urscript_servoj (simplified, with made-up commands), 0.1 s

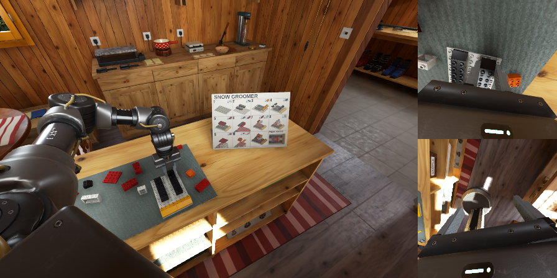R joints 136 41 -119 115 -78 31 159, 460 -305 381, 0 0 -100, 0 -100 0, 110. L joints 80 56 -104 96 -68 -8 6, 473 428 48, 0 0 -100, 84 -55 0, 30. Torso joints 786. Base. Head 28 42. Camera 124 39 689, 66 35 -67, 47 -88 0
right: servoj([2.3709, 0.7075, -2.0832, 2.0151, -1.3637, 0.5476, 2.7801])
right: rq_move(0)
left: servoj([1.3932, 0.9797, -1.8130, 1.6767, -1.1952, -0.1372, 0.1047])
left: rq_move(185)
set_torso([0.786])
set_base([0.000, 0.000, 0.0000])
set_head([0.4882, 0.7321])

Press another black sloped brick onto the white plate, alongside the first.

left: servoj([1.3721, 0.9708, -1.8157, 1.6612, -1.1743, -0.1470, 0.0954])
left: rq_move(208)
set_base([0.000, 0.000, 0.0004])
set_head([0.4856, 0.7323])
